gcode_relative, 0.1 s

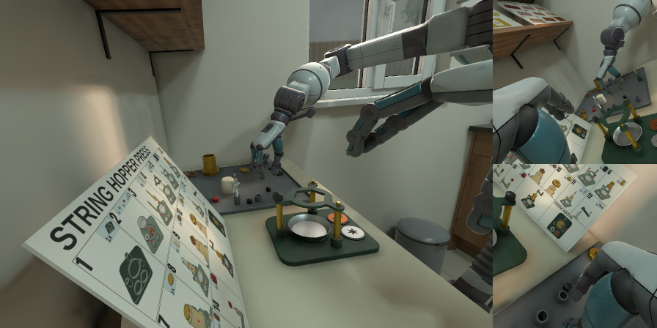R 663 -257 91, 0 0 -100, 88 47 0, 15, tips 21 33 153, 23 83 155, 8 55 93. L 536 192 235, 26 -36 -89, -51 73 -45, 119, tips 21 14 152, 30 -130 154, 6 -130 154. Base. Camera 742 435 344, -1 -95 -30, -100 4 -7

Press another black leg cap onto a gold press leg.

T1 G91 G1 X0.7 Y-11.6 Z-8.6 A-0.2 B-0.2 C-2.1 S14.8
